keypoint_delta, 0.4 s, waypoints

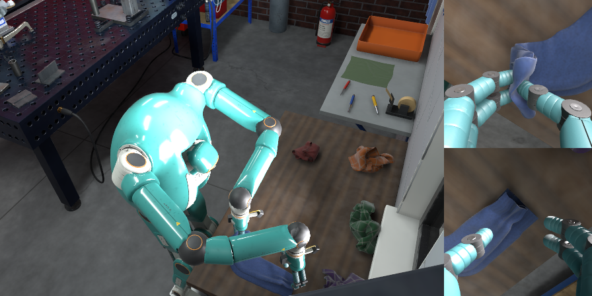R 179 1198 616, 1 100 0, 34 0 -94, 58, tips 0 -38 146, 12 37 147, -12 37 147. L 13 1222 790, -1 100 8, 14 8 -99, 0, tips 0 7 143, 12 -9 145, -12 -8 145. Base. Camera 2078, -3 70 71, 100 4 0

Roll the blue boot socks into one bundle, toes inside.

R500500500501500496498500504t500500500i500500500m500500500 L506509469499499510499498510t500484490i500516493m500513493 B500500500
